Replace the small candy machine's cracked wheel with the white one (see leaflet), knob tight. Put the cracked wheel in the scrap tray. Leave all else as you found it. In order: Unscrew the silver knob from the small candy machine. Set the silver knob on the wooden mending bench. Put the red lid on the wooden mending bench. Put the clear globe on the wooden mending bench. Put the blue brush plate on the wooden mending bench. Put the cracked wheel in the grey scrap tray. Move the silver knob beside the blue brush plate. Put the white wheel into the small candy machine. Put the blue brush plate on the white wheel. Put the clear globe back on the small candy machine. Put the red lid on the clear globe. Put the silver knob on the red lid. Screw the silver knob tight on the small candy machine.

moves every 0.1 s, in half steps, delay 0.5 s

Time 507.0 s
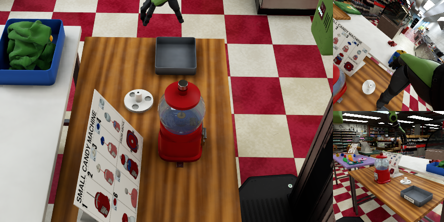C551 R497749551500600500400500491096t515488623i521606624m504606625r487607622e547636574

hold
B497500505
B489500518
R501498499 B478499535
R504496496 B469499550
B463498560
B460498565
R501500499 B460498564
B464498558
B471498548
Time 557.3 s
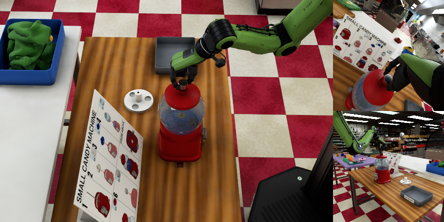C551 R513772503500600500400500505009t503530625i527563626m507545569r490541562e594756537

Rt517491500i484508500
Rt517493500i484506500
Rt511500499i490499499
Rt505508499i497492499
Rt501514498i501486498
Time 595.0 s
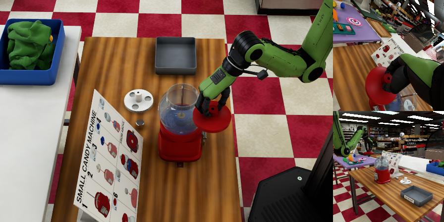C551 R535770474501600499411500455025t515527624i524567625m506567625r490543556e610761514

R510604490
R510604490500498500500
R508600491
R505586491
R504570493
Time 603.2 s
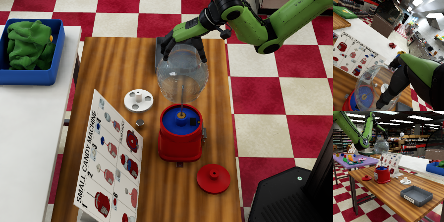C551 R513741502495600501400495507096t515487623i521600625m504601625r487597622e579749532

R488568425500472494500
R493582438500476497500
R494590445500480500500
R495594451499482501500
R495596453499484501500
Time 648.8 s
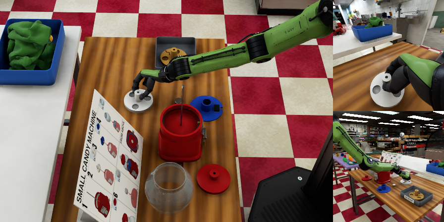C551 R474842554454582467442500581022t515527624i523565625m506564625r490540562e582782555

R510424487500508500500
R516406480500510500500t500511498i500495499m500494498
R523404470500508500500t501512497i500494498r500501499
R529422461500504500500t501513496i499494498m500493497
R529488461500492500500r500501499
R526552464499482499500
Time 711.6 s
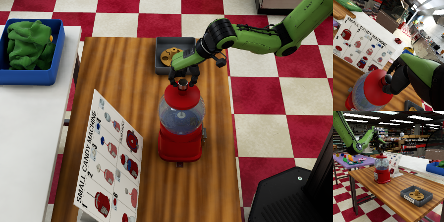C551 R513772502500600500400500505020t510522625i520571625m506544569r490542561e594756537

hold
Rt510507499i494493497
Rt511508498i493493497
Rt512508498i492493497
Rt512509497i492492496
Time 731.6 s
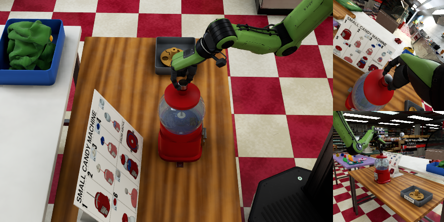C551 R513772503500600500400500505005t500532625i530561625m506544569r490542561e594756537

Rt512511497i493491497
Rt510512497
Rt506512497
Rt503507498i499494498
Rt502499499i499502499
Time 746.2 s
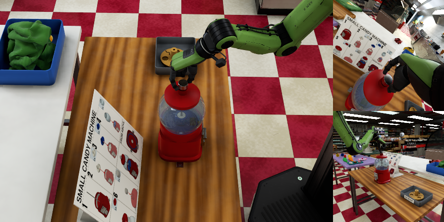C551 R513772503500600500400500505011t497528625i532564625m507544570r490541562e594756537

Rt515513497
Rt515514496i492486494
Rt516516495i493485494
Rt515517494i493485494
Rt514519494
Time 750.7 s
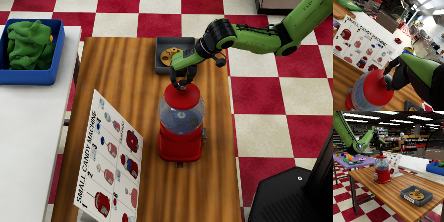C551 R513772503500600500400500505007t502531625i528562625m507544570r490541562e594756537

Rt503500499i497501500
Rt501497499i498504500
Rt500497500i499505500
Rt496498500i504503500
Rt489501500i510499500
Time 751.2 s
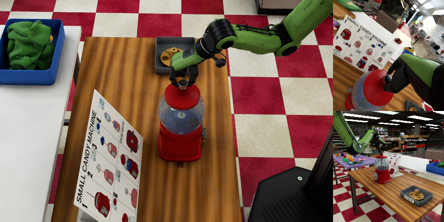C551 R513772503500600500400500504014t512526625i517566625m507544570r490541562e594756537

Rt484506500i515494500
Rt485508500i514492500
Rt494510500i507491499
Rt505513499i497487497
Rt513517498i491483495
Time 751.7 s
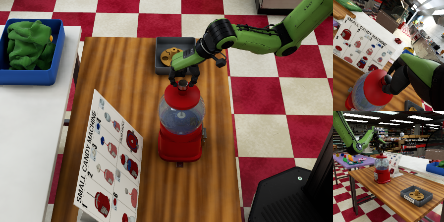C551 R513772503500600500400500505021t513522625i517571625m507544570r490541562e594756537

Rt516512499
hold
Rt516512498i493487495
Rt515513497i492487494
Rt515514496i491487494
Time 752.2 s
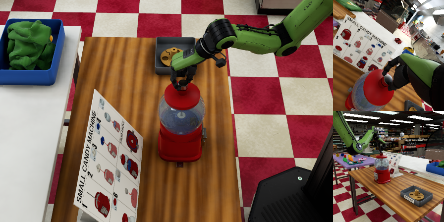C551 R513772503500600500400500505004t498533625i531560625m507544570r490541562e594756537

Rt515515495
Rt515517495i494485494
Rt514519494i495484494
hold
Rt504500499i495501499
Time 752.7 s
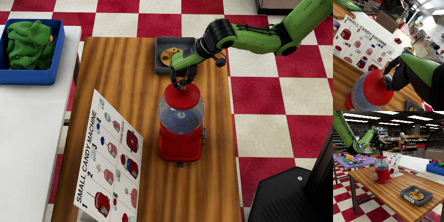C551 R513772503500600500400500505009t503529625i527562625m507544570r490541562e594756537

Rt502498499i498503500
Rt501496499i499505500
Rt498497500i502503500
Rt492499500i508501500
Rt486504500i514496500
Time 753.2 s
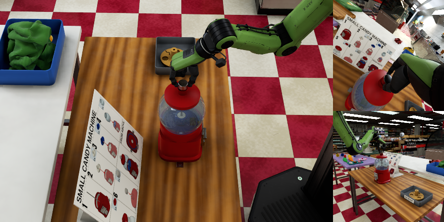C551 R513772503500600500400500504014t514526625i516566625m507544570r490541562e594756537

Rt484508500i515493500
Rt490509500i510491500
Rt500512500i501489499
Rt510516499i493485496
Rt513517498i490483494
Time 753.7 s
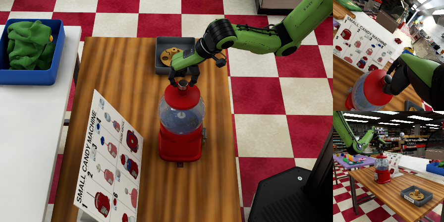C551 R513772503500600500400500505020t510522624i520571625m507544570r490541562e594756537

Rt515512499i492487495
Rt516511498i493487495
Ri493487495
Rt516514496i493487494
Rt515515495i492486493
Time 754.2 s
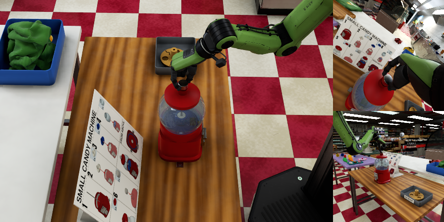C551 R513772503500600500400500505004t499533625i530560625m507544570r490541562e594756537

Rt515517494i493486493
Ri494484494
Rt512519494i496483494
Rt510520494i498483495
Rt502499499i497502500
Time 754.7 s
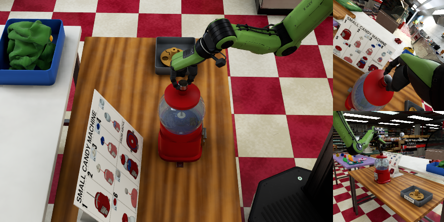C551 R513772503500600500400500504010t505529625i526563625m507544570r490541562e594756537

Rt500496499i499505500
Rt499496500i500505500
Rt494498500i505503500
Rt487502500i511498500
Rt483507500i515494500
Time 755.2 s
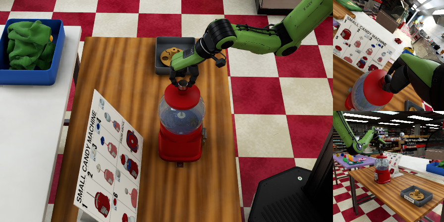C551 R513772503500600500400500504014t516526625i516566625m507544570r490541562e594756537

Rt486508500i513492500
Rt496510500i505490499
Rt507514499i496486497
Rt514518498i491483495
Rt516512499i492487496
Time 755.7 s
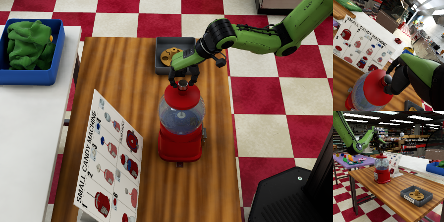C551 R513772503500600500400500505019t506523624i523570625m507544570r490541562e594756537

Ri492488495
Rt516511498
Rt515513497i492487494
Rt515515496
Rt515516495i493486494
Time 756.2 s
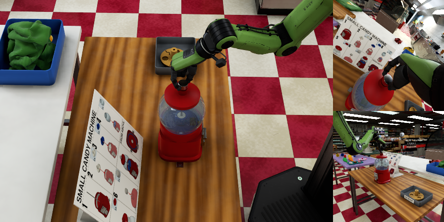C551 R513772503500600500400500505003t499533624i530559625m507544570r490541562e594756537

Rt514518494i494485494
Ri495484494
Rt511520493i497483494
Rt503500499i497501500
Rt501497499i498504500
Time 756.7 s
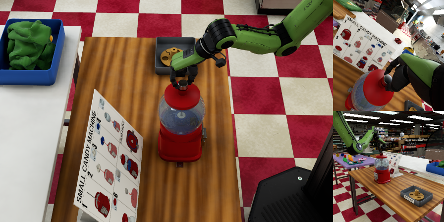C551 R513772503500600500400500504011t506528625i524564625m507544570r490541562e594756537

Rt500496500i499505500
Rt497498500i503503500
Rt490500500i509500500
Rt485505500i515495500
Rt484508500i514492500
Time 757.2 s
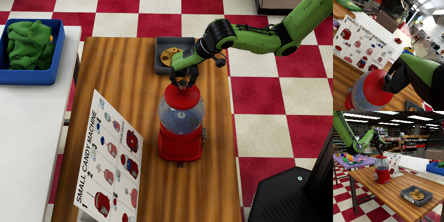C551 R513772503500600500400500504016t515525625i515567625m507544570r490541562e594756537

Rt492509499i508492499
Rt503513499i499489498
Rt511516498i492484495
Rt514517498i491483495
Rt516511499i493487495
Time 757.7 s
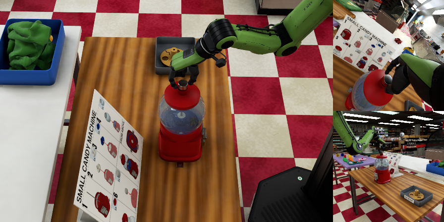C551 R513772503500600500400500505017t503524625i527568626m507544570r490541562e594756537

Ri493488495
Rt516512497i492488494
Rt516513496i491487494
Rt515515495i492486494
Rt514517495i493485494
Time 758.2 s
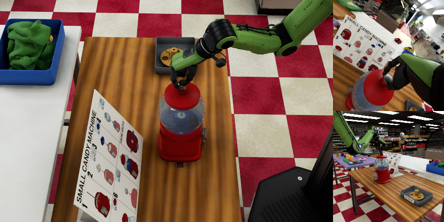C551 R513772503500600500400500505004t499533624i530559625m507544570r490541562e594756537

Rt513519494i495484494
Rt512520494
hold
Rt503515496i500487496
Rt501503498i499498499
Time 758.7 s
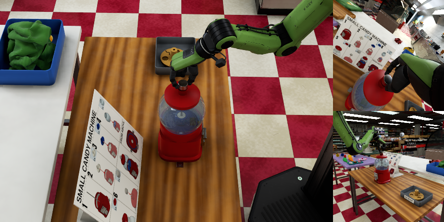C551 R513772503500600500400500504012t507527625i522564625m507544570r490541562e594756537

Rt500496499i499505500
hold
hold
hold
hold
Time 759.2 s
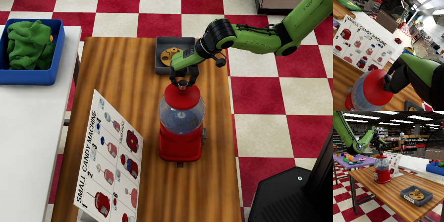C551 R513772503500600500400500504014t515526625i516566625m507544570r490541562e594756537

hold
Rm500500502r500500501
Rm500499504r500499504
hold
Rt500504500i500496500
hold
Ri500496500
Rt500498500i500496500
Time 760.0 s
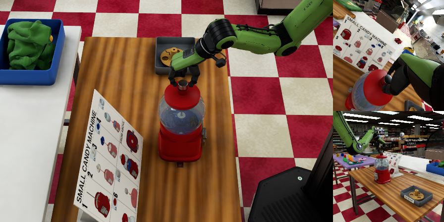C551 R513772503500600500400500505020t515522624i515571625m507544571r490541562e594756537

Rt501504499i501495499r500500499
Rt501511497i501489497m500500497r500500497
Rt501517496i502484495
Rm500500497r500500497
Ri502485496m500500497r500500497
Rm500500497
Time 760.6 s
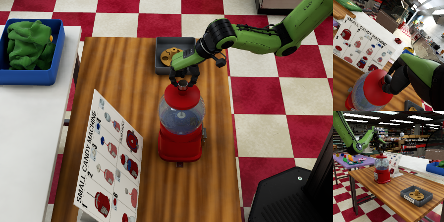C551 R513772503500600500400500505016t515524624i515569625m507543574r490540566e594756537

Rt501516496m500500497r500500497
Rm500500497r500501497
hold
Rm500500497r500501497
hold
hold
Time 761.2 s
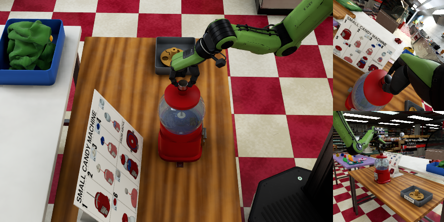C551 R513772503500600500400500505014t515526624i515567625m507543569r490540561e594756537

Rm500501498r500501499
hold
hold
hold
hold
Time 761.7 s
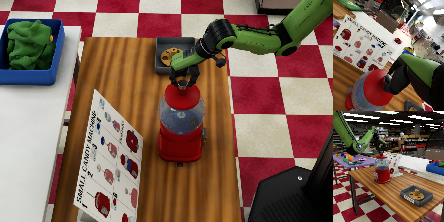C551 R513772503500600500400500505014t515526624i515567625m507543565r490542557e594756537

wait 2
Rt501511497i502489497m500500501r500500501
Rt500497500i500503500m500500502r500499502
Rt498495500i501505500m500500503r500499503
Rt493497500i507503500m500500503
Rt486502500i513498500r500500502
Rt484507500i516493500m500500502
Rt488509500i511492500r500500502
Rt498511500i502490499m500500502
Rt508515499i494486497
Rt513517498i490483495
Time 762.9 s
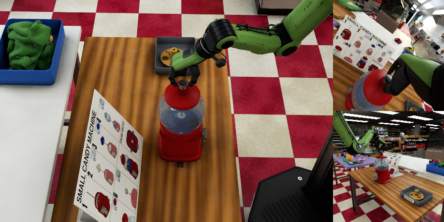C551 R513772503500600500400500505020t513522624i517571625m507544566r490542559e594756537

Rt516511499i492487495
Rr500500501
Rt516511498i493487495m500500501
Rt515513496i492487494
Rt515515495
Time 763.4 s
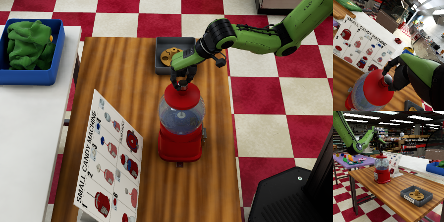C551 R513772503500600500400500505004t498532624i531560625m507544569r490542561e594756537

Rt514516494i492485493
Rt514518494
Ri495483494
Rt510520494i498483494
Rt502500499i497502500
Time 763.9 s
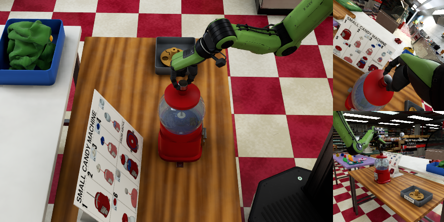C551 R513772503500600500400500504009t504529625i527562626m507544570r490542562e594756537

Rt501497499i499504500
Rt500496500i500505500
Rt495497500i504503500
Rt489501500i511499500
Rt484506500i515494500
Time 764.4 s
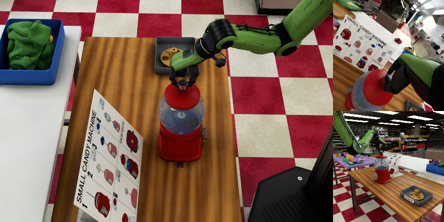C551 R513772503500600500400500504014t514526624i516566625m507544570r490542562e594756537

Rt485509500i514492500
Rt494510500i506491499
Rt505513499i497487497
Rt513516498i491483495
Rt516511499
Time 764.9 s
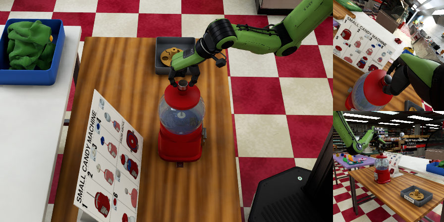C551 R513772503500600500400500505021t512522624i518571625m507544570r490542562e594756537

Rt515511499i492488496
Rt515511498i492488495
Rt514513497i491487494
Rt515514496i492487494
Rt514516495i492486494
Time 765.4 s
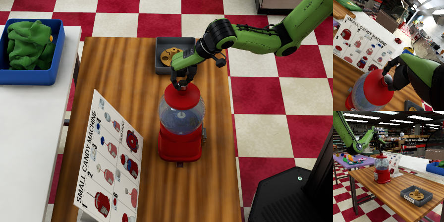C551 R513772503500600500400500505004t499533624i531559624m507544570r490542562e594756537

Rt514517494i493485494
Rt513518494
Ri497483494
Rt503500499i497501500
Rt501498499i498503500
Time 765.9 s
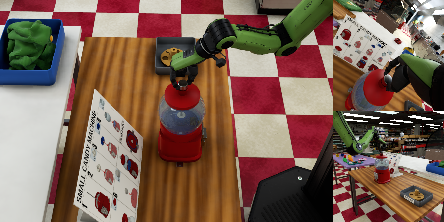C551 R513772503500600500400500504010t505528625i526563625m507544570r490542562e594756537

Rt500496499i499505500
Rt498497500i502504500
Rt491499500i508501500
Rt485504500i514496500
Rt484508500i515492500
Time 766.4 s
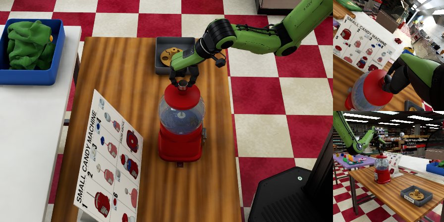C551 R513772503500600500400500504015t515525624i516566625m507544570r490542562e594756537

Rt490509500i510491499
Rt500512500i500489498
Rt510516499i493485496
Rt514517498i491483495
Rt515511499i492487496
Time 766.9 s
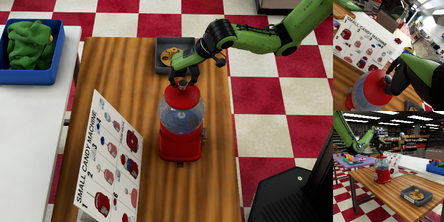C551 R513772503500600500400500505020t507522624i523570626m507544570r490542562e594756537

Rt515511498
Rt515512497i491487494
Rt516513496i492487493
Rt516515495i492487493
Rt516516495i493486494
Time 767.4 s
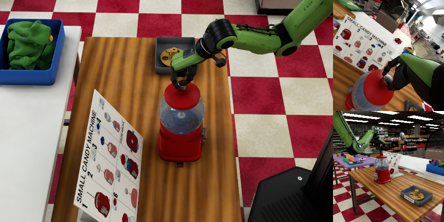C551 R513772503500600500400500505004t499532624i531559625m507544570r490542562e594756537

Ri494485494
Rt513519494i495483494
hold
Rt504499499i497502500
Rt502496499i499505500
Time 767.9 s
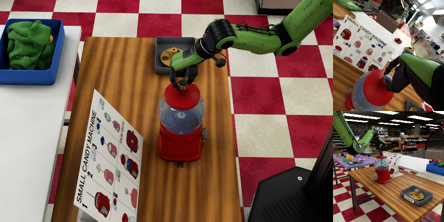C551 R513772503500600500400500504011t505528624i525563625m507544570r490542562e594756537

Ri501505500
Rt495498500i506502500
Rt488502500i512498500
Rt483506500i515494500
Rt486508500i513492500
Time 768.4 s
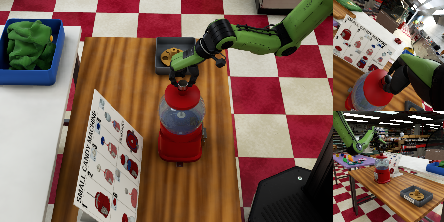C551 R513772503500600500400500504015t513525624i515566625m507544570r490542562e594756537

Rt496510500i505490499
Rt507514499i496486497
Rt513517498i490483495
Rt515511499i491487496
Rt515511499
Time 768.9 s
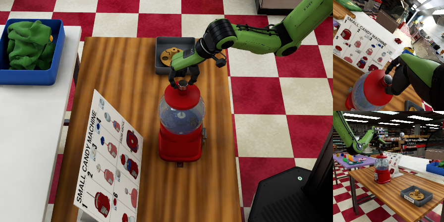C551 R513772503500600500400500505017t503524624i527568625m507544570r490542562e594756537

Rt515511498i492488495
Rt516512497
Rt516513496i492487493
Rt517515495
Rt517516495i493486494
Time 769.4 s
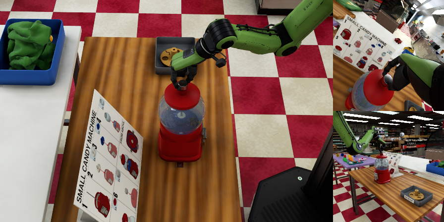C551 R513772503500600500400500505004t499533624i531559625m507544570r490542562e594756537

hold
Rt515518495i495484495
Rt509499500i495502500
Rt508496500i497505500
Rt507495500i499505500
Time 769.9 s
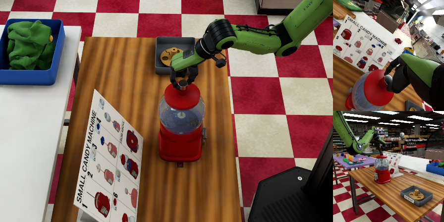C551 R513772502500600500400500504010t503529624i524563625m507544570r490542562e594756537

Rt499497500i503503500
Rt491500500i509500500
Rt485505500i515495500
Rt484509500i514492500
Rt491510500i508491499
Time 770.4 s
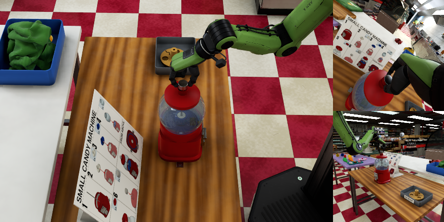C551 R513772502500600500400500504016t510525624i516567625m507544570r490542562e594756537

Rt502513500i498488498
Rt512516498i492484495
Rt514516497i491484494
Rt516510499i493487496
Rt515510498i492488495
